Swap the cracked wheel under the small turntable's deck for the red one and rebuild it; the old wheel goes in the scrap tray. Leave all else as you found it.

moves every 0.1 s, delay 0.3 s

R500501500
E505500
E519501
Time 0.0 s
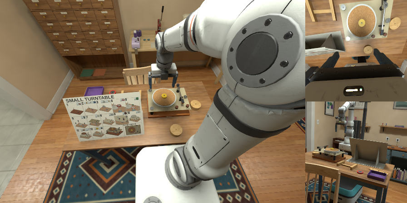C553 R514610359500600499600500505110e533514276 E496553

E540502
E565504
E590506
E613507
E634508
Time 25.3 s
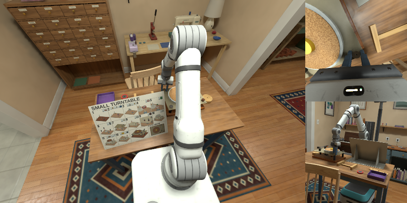C551 R526664409500600500401500515026e528542342 E489551

R500501500500500500500
hold
R500501500500514500500
R500501500500537500500
R500500500500555500500
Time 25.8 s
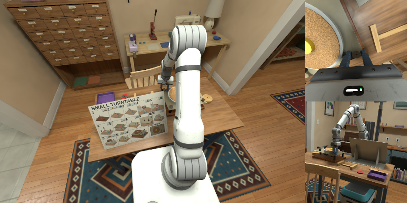C551 R526664410500600500401500515035e528542342 E489551

R500500500500561500500
R500501500500562500500
R500501500500562500500
R500501499500562500500
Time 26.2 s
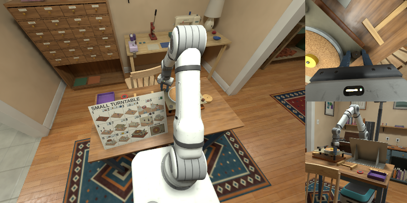C551 R526664410500600500425500566035e528542342 E489551

R500501499500563500500
R500501500500563500500
R500501500500562500500
R500501500500562500500
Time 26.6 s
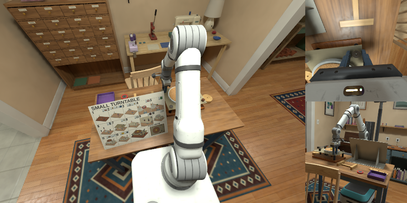C551 R526664410500600500493500600035e528542342 E489551

R500501500500562501500
R500501500500562501500
R500501500500562500500
R500501500499562500500
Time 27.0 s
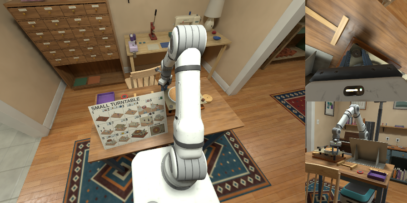C551 R526664410500600500581500558035e528542342 E489551

R500501500500562500500
R501501500500562500500
R500501499500562500500
R500501499500562500500
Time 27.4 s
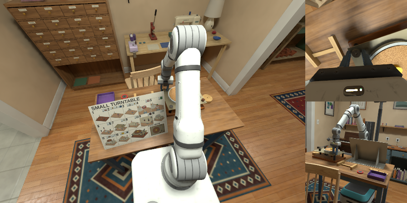C551 R526664410500600499596500473035e528542342 E489551

R500501500500562500500
R500500500500562500500
R500501500500563500500
R500501500501563500500
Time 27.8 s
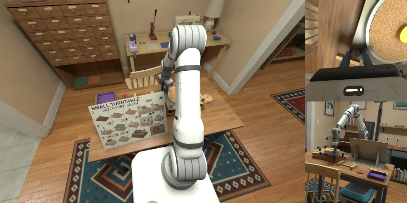C551 R526664409500600499539499408035e528542342 E489551

R500501500501562500500
R500501500500548500482
R500501500500525500500
hold
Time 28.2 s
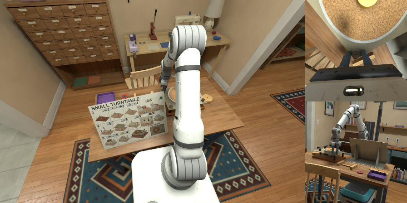C551 R526664410500600500452500412035e528542342 E489551

hold
hold
hold
R499500499500486500500
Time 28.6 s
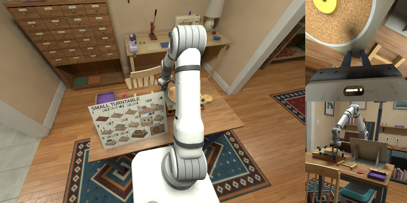C551 R526664410500600500426500433026e528542342 E489551

R499500499500463500500
R499500499500445500500
R499500499500438500500
R499500499500437500500
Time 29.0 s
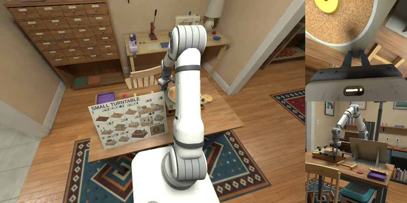C551 R526664410500600500436500423025e528542342 E489551

R499500499500437500500
R499500498500437500500
R499500498500437500500
R499500498500437500500
